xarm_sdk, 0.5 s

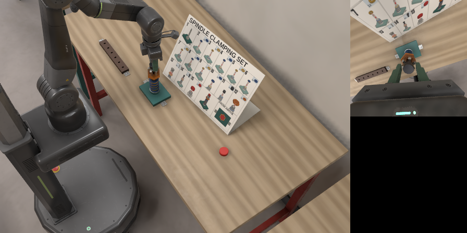R 436 -58 1041, 0 0 -100, -29 -96 0, 38. Base. Camera -72 -977 2249, 30 46 -83, 83 -55 0
arm.set_servo_cartesian([435.6, -57.7, 1040.9, -179.9, 0.1, -17.2])
arm.set_gripper_position(296)
base.move(0.0, 0.0, 0.0)

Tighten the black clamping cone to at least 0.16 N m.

arm.set_servo_cartesian([435.6, -57.8, 1040.9, -179.9, 0.1, -19.0])
arm.set_gripper_position(164)
base.move(0.0, 0.1, 0.0)
